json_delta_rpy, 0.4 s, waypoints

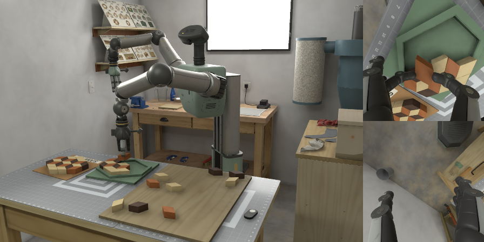R 445 -534 1273, 0 0 -100, 0 100 0, 126, tips 0 -75 145, 23 74 147, 0 74 147, -23 74 147. L 519 140 1034, 1 0 -100, 19 98 1, 29, tips 0 25 129, 23 -85 142, 0 -22 131, -23 -88 141. Base. Camera 749 1695 1570, -32 -92 -23, -94 33 -2

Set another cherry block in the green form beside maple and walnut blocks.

{"right": {"position": {"x": -0.1, "y": 0.4, "z": 0.2}, "rotation": {"roll": -0.1, "pitch": 0.0, "yaw": 0.0}}, "left": {"position": {"x": 0.0, "y": 1.5, "z": -1.6}, "rotation": {"roll": -0.4, "pitch": 0.4, "yaw": 0.0}, "grip": 0.12, "thumb": {"thumb_x": 0.0, "thumb_y": -3.4, "thumb_z": -1.2}, "index": {"index_x": 0.0, "index_y": -0.4, "index_z": -0.1}, "middle": {"middle_x": 0.0, "middle_y": 5.3, "middle_z": -2.0}, "ring": {"ring_x": 0.0, "ring_y": 0.3, "ring_z": 0.2}}}
